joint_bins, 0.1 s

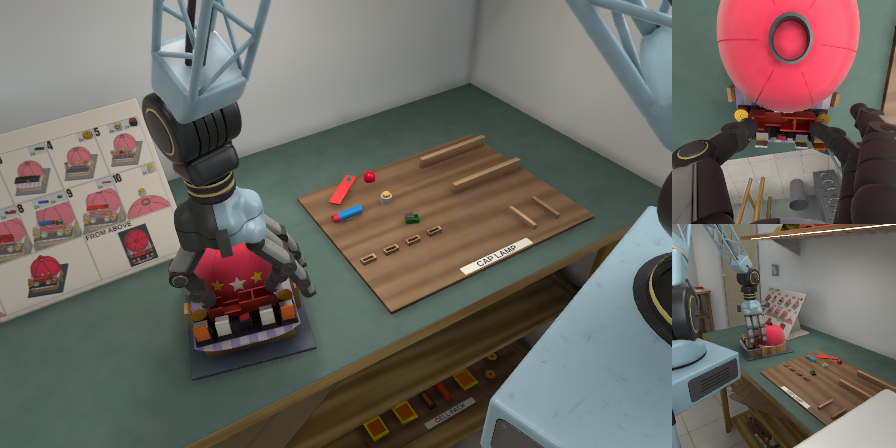R joints -49 34 -30 119 30 34 118, 569 229 104, 0 -1 -100, -50 -87 1, 71, tips 0 -48 174, 30 95 176, 0 46 178, -30 95 176. Torso joints 553. Camera 77 481 656, 56 -52 -64, -71 -70 -6

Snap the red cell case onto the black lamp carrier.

128 129 128 128 128 128 128 93 128 128 128 128 128 128 128 128 128 128 128 128 128
